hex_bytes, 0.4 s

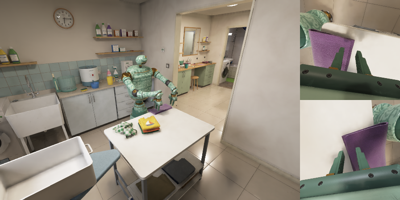R 76 764 1493, -10 99 12, -57 -16 81, 30. L 271 767 1633, -10 99 12, 58 15 -80, 30. Base. Camera 1637, -1 40 92, 100 2 0

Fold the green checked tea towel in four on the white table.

8038067768C3807803B967FF80676A7468117FFB9F800800800
